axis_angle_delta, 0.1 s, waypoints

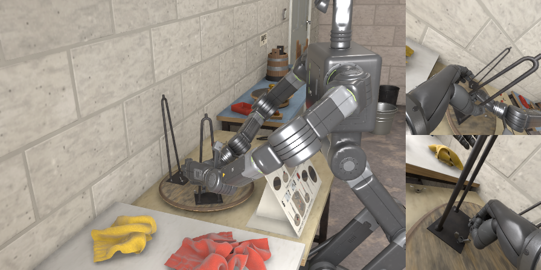R 464 -19 43, 26 18 -95, 91 29 31, 0, tips 21 44 80, 18 46 124, 6 44 75, -10 40 66, -22 39 60. L 452 105 218, -19 -95 -23, -98 19 4, 80, tips 15 1 124, 21 -94 125, 4 -94 126, -13 -95 122, -27 -95 107. Base. Camera 381 1360 818, 5 -93 -37, -100 -4 -4

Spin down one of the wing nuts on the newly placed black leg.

right position: 0.8 2.6 0.0; rotation: -0.95 0.20 0.26 0.4; thumb: 0.0 0.1 0.0; index: 0.0 0.1 0.0; middle: 0.0 0.0 -0.1; ring: 0.0 0.0 0.0; little: 0.0 0.0 0.0
left position: 0.0 0.1 0.0; gripper: 8.0; thumb: 0.0 0.0 0.0; index: 0.0 0.1 0.0; middle: 0.0 0.1 0.0; ring: 0.0 0.0 0.0; little: 0.0 -0.1 -0.1
base: 0.0 0.0 0.0
